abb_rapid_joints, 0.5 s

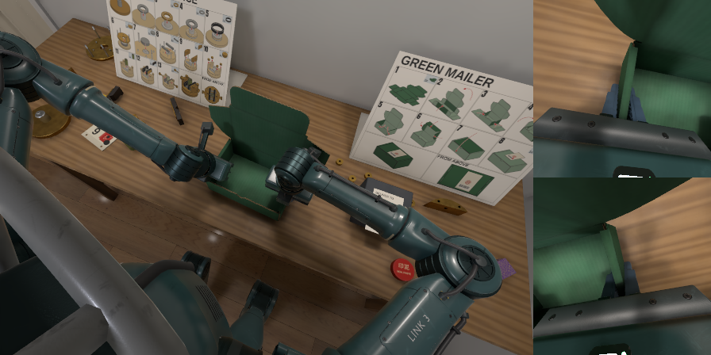R joints 85 36 -92 113 78 -86 82, 418 -107 29, 12 -1 -99, -6 -100 1, 9. L joints 109 29 -127 125 -128 61 -75, 443 99 23, 53 -5 -85, -9 -100 1, 15. Torso joints 302. Base. Camera 166 -127 648, 41 14 -90, 37 -93 3
T_ROB_R: MoveAbsJ [85.0,35.6,-92.3,113.4,77.6,-86.2,82.1], vmax, fine, tool0;
T_ROB_R: g_MoveTo 9.3;
T_ROB_L: MoveAbsJ [109.3,29.0,-127.2,125.0,-128.2,60.7,-75.1], vmax, fine, tool0;
T_ROB_L: g_MoveTo 14.9;
Set_torso [302.0];
Set_base [0.0,0.0,0.0];

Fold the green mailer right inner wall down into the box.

T_ROB_R: MoveAbsJ [82.5,36.4,-100.3,128.2,43.9,-87.0,100.3], vmax, fine, tool0;
T_ROB_R: g_MoveTo 6.7;
T_ROB_L: MoveAbsJ [108.0,28.6,-127.9,125.2,-131.6,61.6,-73.0], vmax, fine, tool0;
T_ROB_L: g_MoveTo 14.7;
Set_torso [301.0];
Set_base [0.1,0.1,0.0];
